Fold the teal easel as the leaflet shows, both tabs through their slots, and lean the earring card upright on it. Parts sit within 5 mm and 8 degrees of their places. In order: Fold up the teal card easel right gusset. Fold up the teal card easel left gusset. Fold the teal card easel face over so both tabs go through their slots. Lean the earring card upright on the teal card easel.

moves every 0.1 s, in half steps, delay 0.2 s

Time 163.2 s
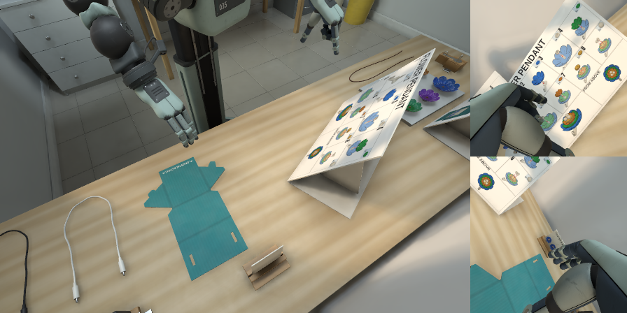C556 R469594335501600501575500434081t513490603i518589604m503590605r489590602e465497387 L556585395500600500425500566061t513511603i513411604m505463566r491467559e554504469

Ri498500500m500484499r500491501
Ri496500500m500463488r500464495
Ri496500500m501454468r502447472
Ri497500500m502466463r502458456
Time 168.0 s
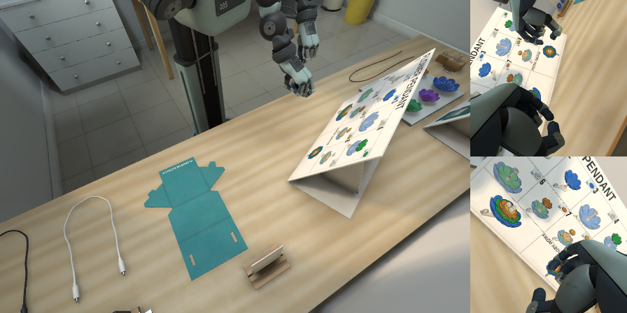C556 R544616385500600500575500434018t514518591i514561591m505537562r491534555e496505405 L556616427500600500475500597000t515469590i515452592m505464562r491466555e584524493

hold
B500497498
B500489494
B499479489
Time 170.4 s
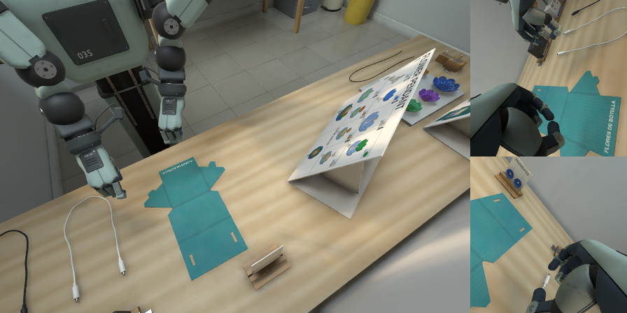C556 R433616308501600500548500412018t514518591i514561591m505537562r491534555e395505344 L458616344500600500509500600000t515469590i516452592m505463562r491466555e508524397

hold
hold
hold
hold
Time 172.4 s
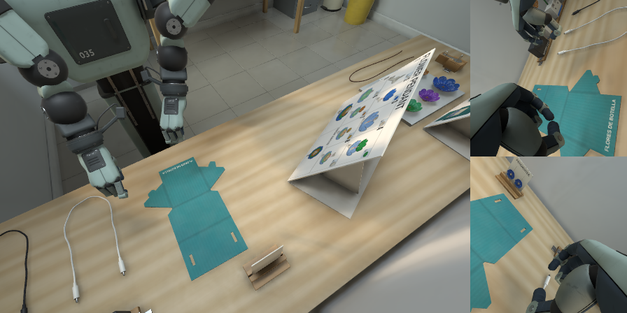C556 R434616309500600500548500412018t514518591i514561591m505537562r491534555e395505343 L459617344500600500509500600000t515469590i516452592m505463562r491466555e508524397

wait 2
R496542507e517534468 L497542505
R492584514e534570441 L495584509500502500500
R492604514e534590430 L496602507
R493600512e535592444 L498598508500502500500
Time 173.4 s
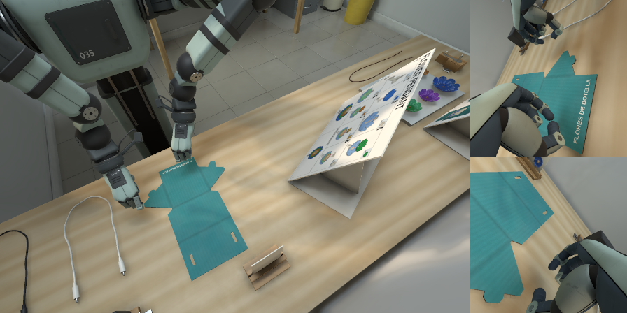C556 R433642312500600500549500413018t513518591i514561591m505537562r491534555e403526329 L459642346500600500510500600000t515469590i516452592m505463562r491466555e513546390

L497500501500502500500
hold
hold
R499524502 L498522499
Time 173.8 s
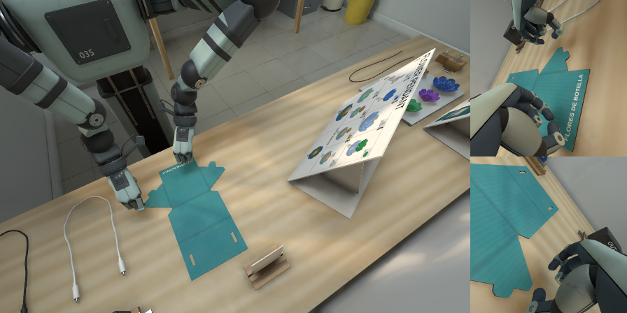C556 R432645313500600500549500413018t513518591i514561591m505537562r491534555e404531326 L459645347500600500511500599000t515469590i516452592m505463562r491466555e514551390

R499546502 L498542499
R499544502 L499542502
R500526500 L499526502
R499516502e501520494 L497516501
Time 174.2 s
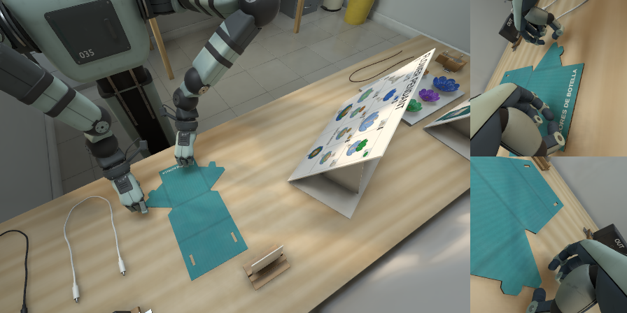C556 R432651313500600500548500413018t513518591i514561591m505537562r491534556e406536325 L459651347500600500511500599000t515469590i516452592m505463562r491466555e514555390

R498510504e493518487 L497512501
R496506503e492512489
Re495508493 L498510504t500500501
Ri500500501 Li499498502
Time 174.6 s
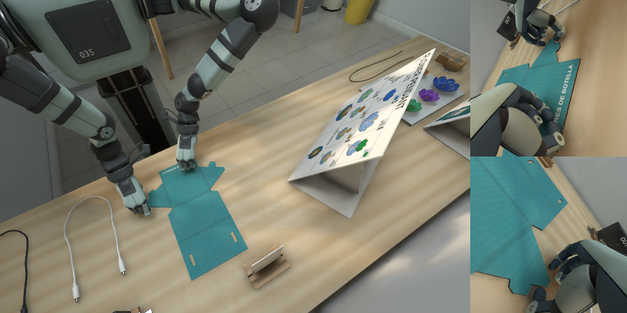C556 R433654313500600500549499413018t513518590i514561591m505537562r491534555e406540324 L459654346500600499511501599000t515469590i516454590m505463562r491466555e514559390

Rt501503501i500497501
Rt501505501i500496501
Li499497503
Rt501503500i501495500 Lt500500502
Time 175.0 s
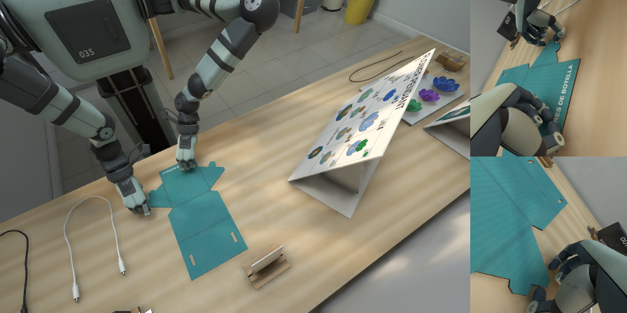C556 R433654313501600500549499413017t514519590i514560591m505537562r491534555e406541323 L459654346500600499511501599000t514469590i516453590m505463562r491466555e514559390

hold
Rt500502500i500496500
Ri500496501
Ri499501501 Li499496504
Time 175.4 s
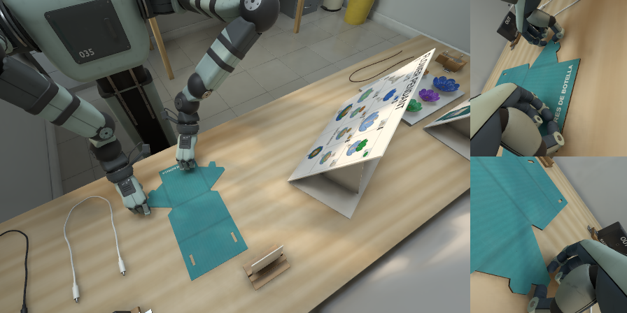C556 R433654313500600500549500413011t514522590i515554591m505537562r491534555e405541323 L459653347500600499511501599000t514468590i516453591m505463562r491466555e514559390

Rt500501500i500499500 Lt501501502
Rt501504498i501496498m500500498r500500498
Rt501505498i501493498m500500497
Rr500500497
R499498502t500506498i501492498m500500497
R499486502r500500498 Li498495504
R501476503t501507498i501492497m500500497r500500498
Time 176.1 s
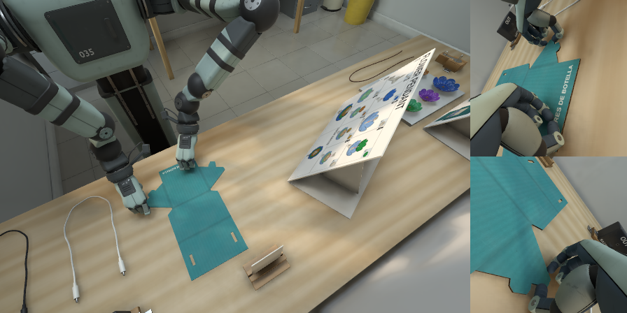C556 R433654313500600500549500413010t514523590i515554591m505537560r491534553e405541323 L459653347500600499511501599000t514468590i516453591m505463562r491466555e514559390

R504470505 L498512504
R506474506t501503499i501496498m500500499 Lt501501502i498494504
R504484505t500499500i500501500m500500502r500500501
R501498503m500500502
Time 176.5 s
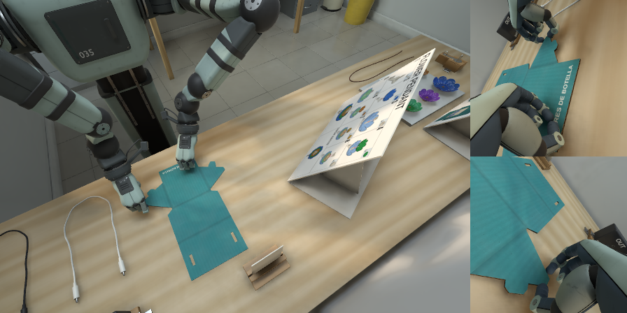C556 R433650313500600500549500413008t513524590i515553592m505537557r491534551e405537324 L459653346500600499511501599000t514468590i516453591m505464562r491466555e514559390

R497512501t500498500i500501500 Li498493504
R494520499t500495500i499505500m500500502r500500502
R494524499i499505500m500500503r500500503 Lt501502502
R496522498t501498500m500500503
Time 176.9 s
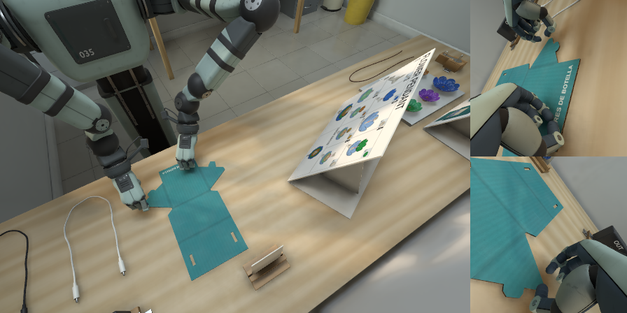C556 R433649313500600500549500413010t513523590i515554592m505537558r491534552e405536324 L459653347500600499511501599000t514468590i516453591m505464562r491466555e514559390

R496518498r500500502
R498510499m500500501 Li498493505
Rm500500501 Lt502503502
Rt500501501i500499501
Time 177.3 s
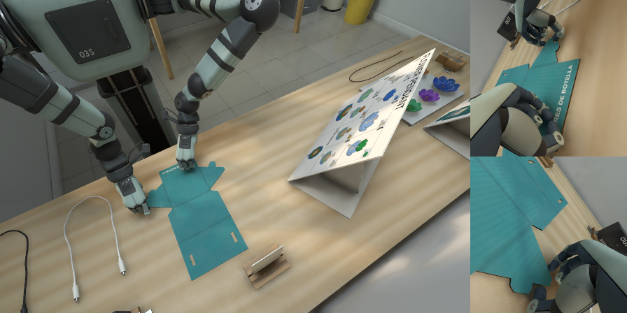C556 R433654313500600500549500413015t514520590i514558591m505536561r491534555e406541323 L459653347500600499511501599000t514468590i516453591m505464562r491466555e514559390

Rt500505501i500496501
Li498492505
Rt501504500i501495500
Rt500498500i500495500
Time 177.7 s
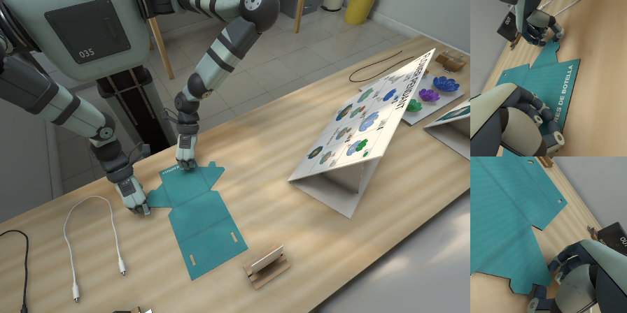C556 R433654313500600500549499413012t514522591i514556591m505536562r491534555e406541323 L459653347500600499511501599000t515468590i516453591m505464562r491466555e514559390

R497506501t500500499i500498499 Lt501503502
Rt501503498i501497498m500500498r500500498
Rt501507498i501495498m500500497 Li497491505
R496502503r500500497
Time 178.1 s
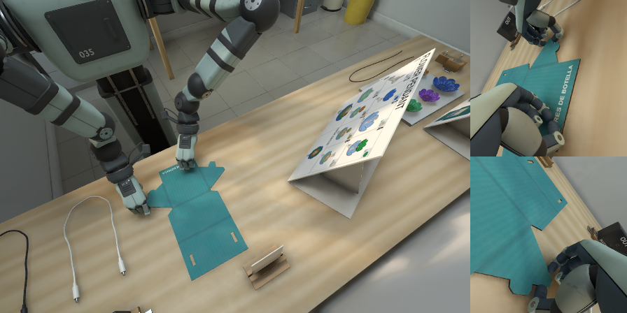C556 R433654313500600500549499413011t514522590i515554591m505536562r491534555e406541323 L459653347500600499511501599000t515468590i516453591m505464562r491466555e514559390

R499490502t501506499i501494499m500500497
R501478503i501493498r500500498 Lt501504502
R503472504t501506498m500500497r500500498 Li497490506
R504474505t501507498i501493497r500500498
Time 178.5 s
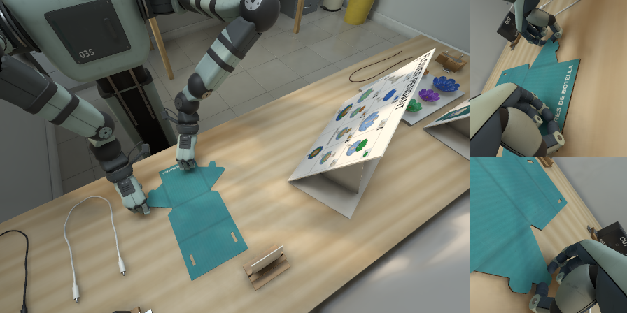C556 R433653313500600500549500413008t514524590i515553591m505537558r491534552e405540323 L459653347500600499511501599000t515468590i516453591m505464562r491466555e514559390

R506474506m500500497r500500498
R508474507t501507497r500501498
R511474508m500500498r500501498
R511476508 Li497489506
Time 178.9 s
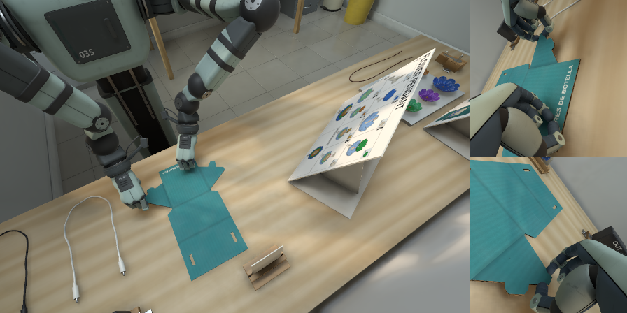C556 R434647314500600500549500413007t514525591i515552591m505537555r491534550e405535324 L459653347500600499511501599000t515469590i516453591m505464562r491466555e514559390

R508484507i501494498m500501499r500501499
Ri501493498m500501499r500501499
Rr500501499
Rt501506497r500501499 Li497488506
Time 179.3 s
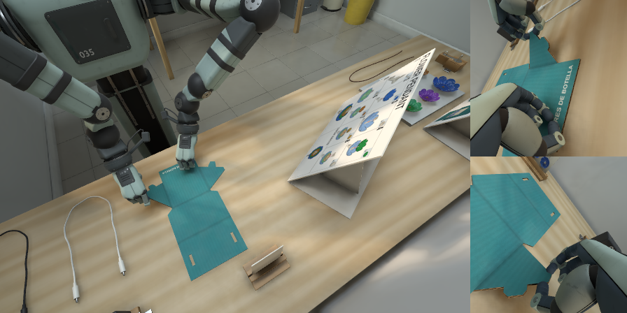C556 R436643315500600500549500413006t514526590i515551591m505537553r491535548e405531327 L459653347500600499511501599000t515469590i516453591m505464562r491466555e514559390

R499498502
R508492507500498500500
R517484511500496500500 Lt500503501
R524484515500488500500
R527490517500480500500
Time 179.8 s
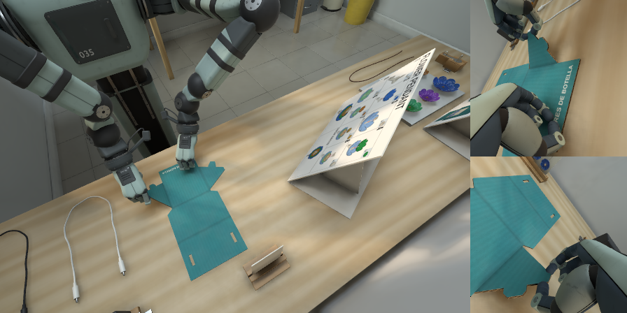C556 R437642315500600500549500413005t514526590i515551591m505538553r491536547e405530327 L459653347500600499511501599000t515469590i516453591m505464562r491466555e514559390

R529496518500476500500 Li497488506
R525502516502474501500
R525506513500472500500t501504499i501495498 Lt500501501
R523508512501472498500t501503500 Lt499501501i497487506
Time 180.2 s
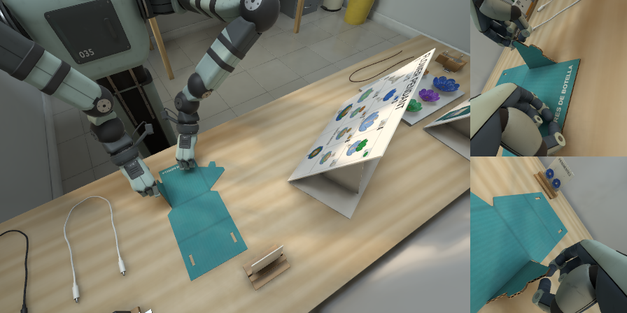C556 R443640319500600499561500421000t515531588i516547590m505538553r491536547e405528329 L459653347500600499511501599000t515470590i515453591m505463562r491466555e514559390

R525510513501472498500t500499501i500501500m500500502r500499502
R526510514500472500500t499497503i499503503m500499509r500497509 Lt499500501
R528514515500470500500
R526520514500470500500t500501500i500499500m500500505r500499504
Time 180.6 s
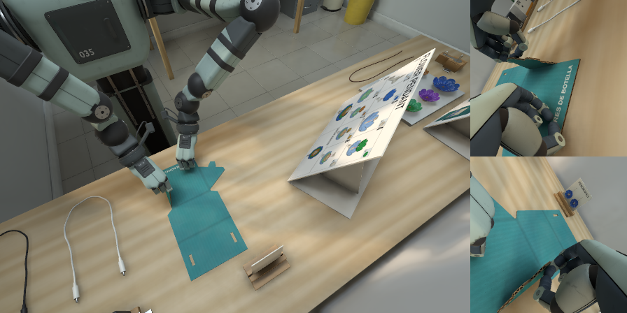C556 R448642322500600500576500435000t515533588i516545589m505537554r491536548e404529327 L459653347500600499511501599000t515470590i515452591m505463562r491466555e514559390

R523524512500470500500t500500501i500501501m500500502r500500502
R519526510500470500500
R514528508500472500500i499502502
R509528505500474500500i499502501 Lt499500500i497488507
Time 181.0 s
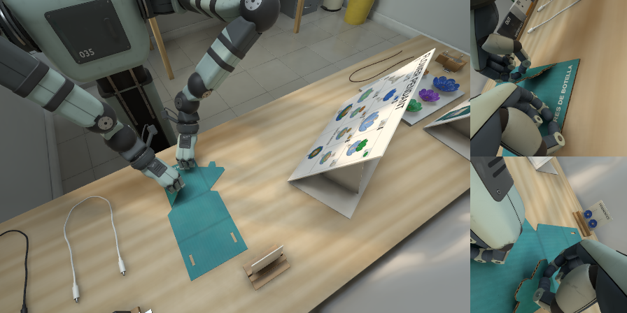C556 R454646325500600500589500454000t515531590i516546591m506536561r492533555e405533326 L459653347500600499511501599000t515469591i515452591m505463563r491466555e514559390

R505528503500484500500
R504524502
R501516503 Li497488507
Ri499504503 Lt501500500
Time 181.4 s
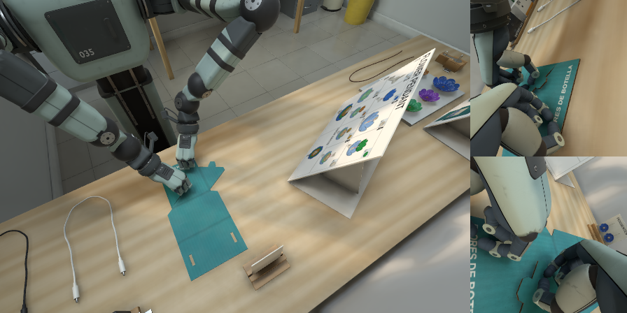C556 R457651326500600499595500468000t514531591i516546590m506536562r492533556e406539324 L458653347500600499511501599000t514469590i515452591m505463563r491466555e514559390

Ri499503503
Rt501503499i500500501r500500499
Rt501505498i500498500m500500498r500500497
Rt501506497i501497499m500500497
Ri500497500r500500497
Rm500500497r500500498
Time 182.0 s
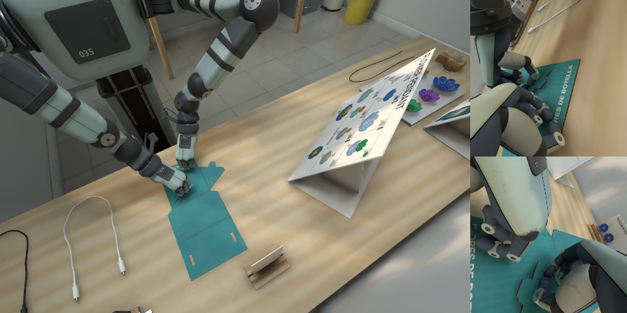C556 R457652326501600499595499468000t515532589i516545589m506536561r491533554e406540324 L458653347500600499511501599000t515469590i515452591m505463562r491466555e514559390

Rt501504499r500500498
Rt501503500i500500502m500500497r500500498
Rr500500498
R496506503t501502500i500501502m500500497r500501498
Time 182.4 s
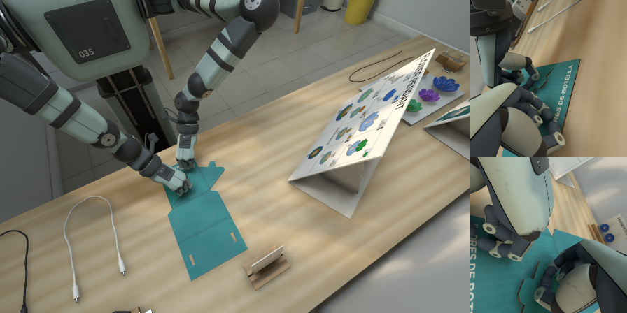C556 R457652326501600499595499468000t515533588i517543587m506536557r492533551e406540324 L458653347500600499511501599000t515469590i515452592m505463562r491466555e515559390

R493492501r500501498
R488476498502502501500t500501500i499501502m500501499
R481462492500508500500t500497502i499504503m500500505r500499505
R473458487500516500500
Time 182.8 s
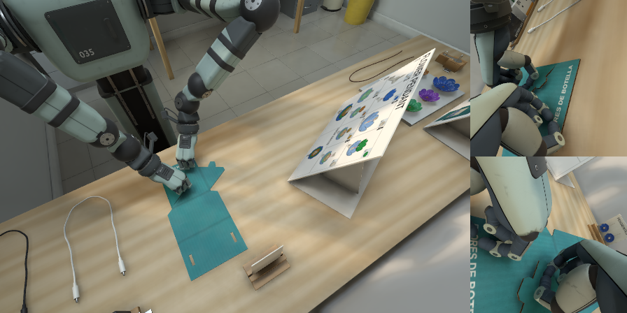C556 R456651326500600500595500468000t515534589i517544589m506536554r491534548e406539324 L459653347499600499511501599000t515469590i515452591m505463562r491466555e515559390

R467464482500522500500t500498501
R460474478500526500500r500501503
R451486473500526500500m500500503
R446490470500524500500
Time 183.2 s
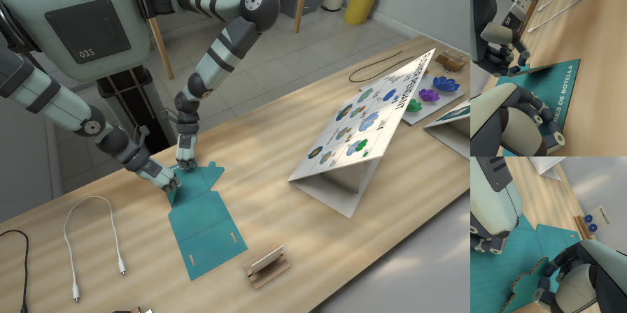C556 R450643323500600500590500456000t515531590i516548592m506536559r492533554e402531324 L458653347500600499511501599000t515469590i515452592m505463562r491466555e514559390

R451466469500526500500r500500501
R461442472500526500500
R477454483500516500500 Li497487507
hold
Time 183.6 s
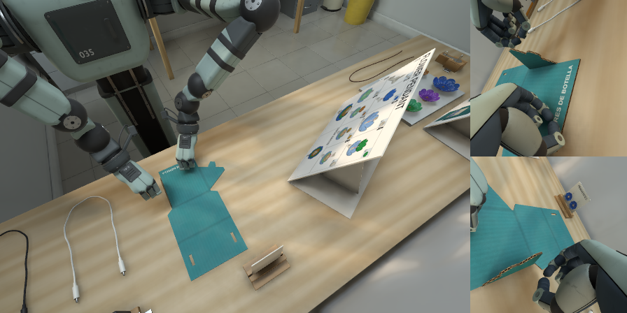C556 R440637316500600500580500439000t515531590i516548592m506536562r492534555e397525323 L458653347500600499511501599000t515469590i515453591m505463562r491466555e515559390

hold
hold
hold
hold
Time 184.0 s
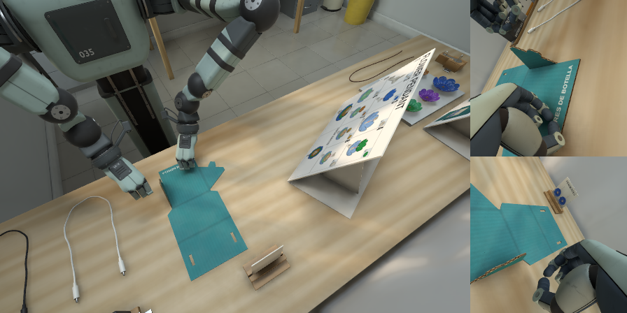C556 R438633315500600500577500436000t515531590i516548592m506536562r492534556e394520325 L458653347500600499511501599000t515469590i515452592m505463562r491466555e514559390

Li497487507
R498502499
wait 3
R503498520500492500500 L514482503t500504500i497483506
R506496540500484500500e499498502 L529454502503496499500t500507500i496478505
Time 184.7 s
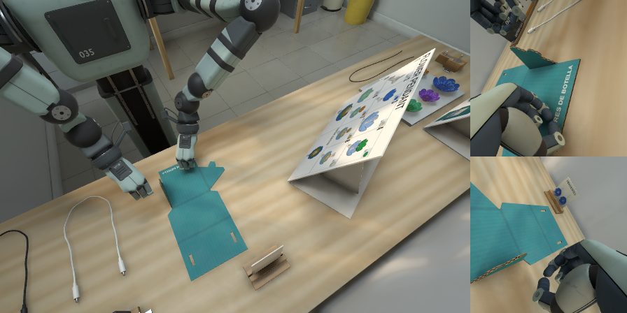C556 R438633315500600500577500436000t515531590i516548592m506536562r492534556e394520325 L458653347500600499511501599000t515469590i515452592m505463562r491466555e514559390

R507494549500480500500e501498503 L538452498500482500500t499510500i497484499
R505496550500478500500 L542468498500472500500t499510500i500499495
R505500550500478500500 L546482495500468500500i501506495
R506506549500482500500 L551488489501466498500i502507497
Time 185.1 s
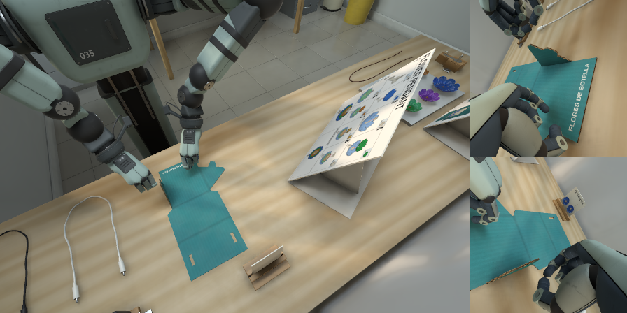C556 R440633321500600500583500444000t515531590i516548592m506536562r492534556e394520326 L464647346500600500505500600015t515475590i512432597m505463562r491466555e516552394

R507514549501490498500 L553492486501466498500t500501500i501504499e499488502
R509524550 L552496485501466498500
R508532548e543536512 L549502486501466498500
R506540540e532550495 L544504483498468499500
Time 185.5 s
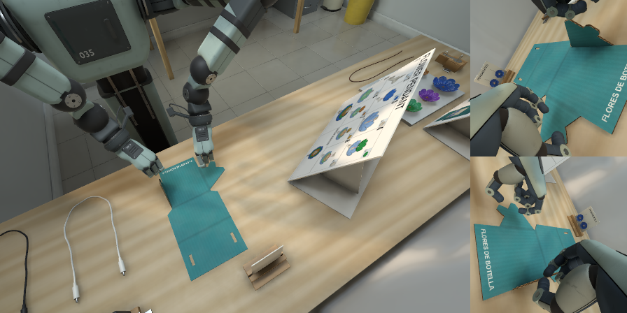C556 R441634332500600500589500455000t515531590i516548592m506536562r492534556e398521328 L475644344500600500481500598019t514482590i514439592m505463562r491466555e516547395

R501540523e520550484 L535504482498472499500
R498534508e512540486 L526504485501478498500
R496520503e507524492 L513502493501488498500
hold
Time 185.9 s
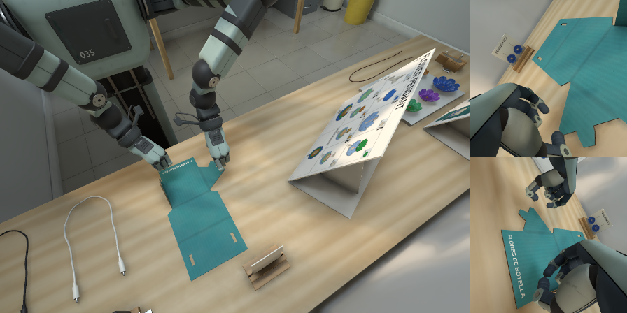C556 R443642340500600500589500455000t515531590i516548592m506536562r492534556e405529328 L485644341500600499459500591019t514482590i514439592m505463562r491466555e515547393

hold
L497500501
R497500501
R498504499 L497504501
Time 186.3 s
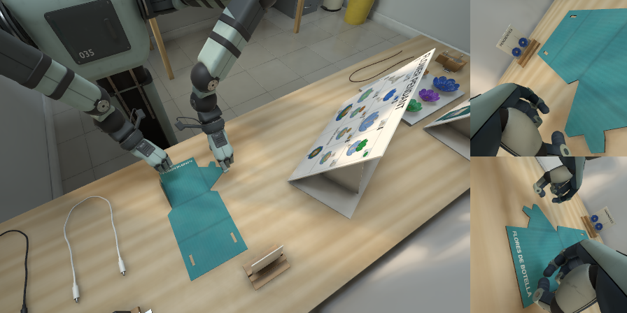C556 R443645340500600500589500455000t515531590i516548592m506536562r492534556e406532327 L487645340500600500454500589019t514482590i514439592m505463562r491466555e514547392

R498524499e500530487 L497524505
R500544500e494556469 L498546508500498500500
R500542500e493554471 L497542505
R498526499e497536485 L497526501
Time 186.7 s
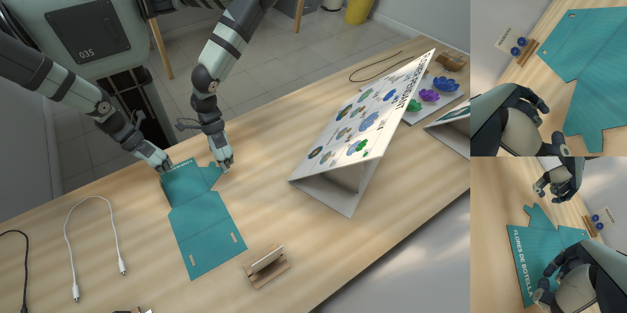C556 R442647340500600500589500455000t515531590i516548592m506536562r492534556e406535326 L487647340500600500454500589019t514482590i514439592m505463562r491466555e514549391

R497516501 L497516501
R496512503 L496510503
R496512503499500502500 L496508503
hold
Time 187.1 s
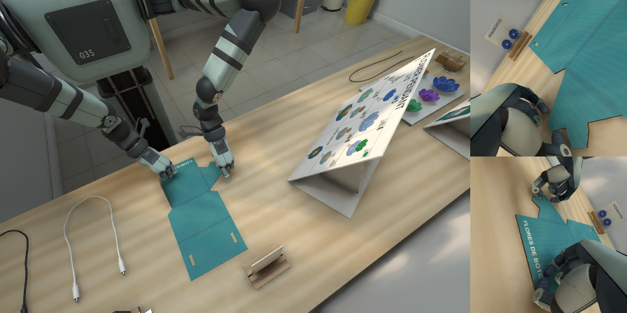C556 R443653340501600500589499455000t515531590i516547591m506536562r492534556e405542322 L487654341500600500453500588018t514482590i514440591m505463562r491466555e514554390

Lt500499500i500501501
R496510503 Lt500496500i500504501
Ri499501502
Rt500500502 Lt501496500i501504501
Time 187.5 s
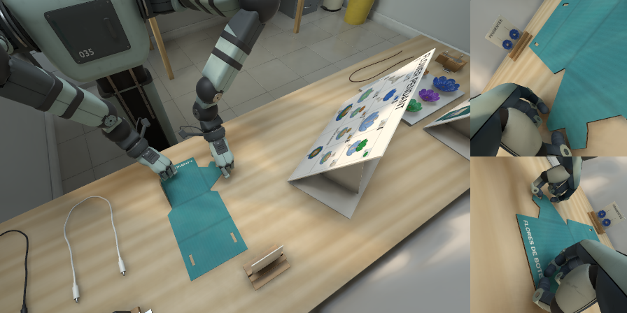C556 R443653340501600499589499454000t515531590i516547590m506536562r492534556e406543322 L487654341500600499453501588019t514482590i514439591m505463562r491466555e514554390

Ri499501503 Li501504501
Rt500500502 Lt500501501i500504501
Lt500503501i500504501
Rt500500502i499501503 Li500504501
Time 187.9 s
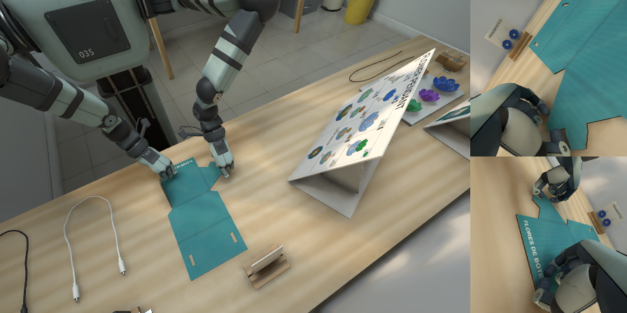C556 R443653340501600500589499454000t514531590i516547591m506536562r492534556e406543322 L487654341500600499453501588013t514479590i515443591m505463562r491466555e514554390

Li500504501
Ri499502503 L497506505t501498500i500501500
Lt501495499i501503499m500500498r500500499
Lt501494499m500500497r500500498
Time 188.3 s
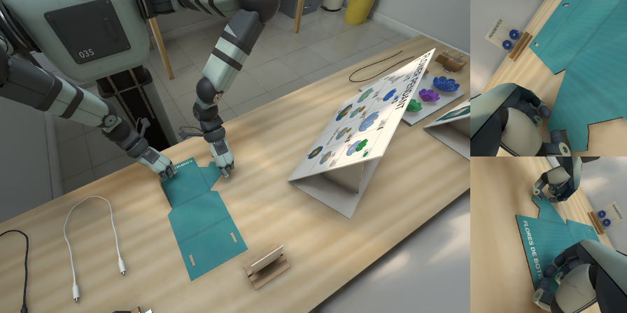C556 R443653340501600500589499454000t514531590i516547591m506536562r492534556e406543322 L487654340500600499453501588013t514480590i515447591m505464562r491466555e514554390

L498504504t501494498i501506498r500500498
L498494504i501507498m501500497r500500498
L496482503t501494498i501508498r500500498
Ri499503503 L494472499i501509497m500500497r500500498
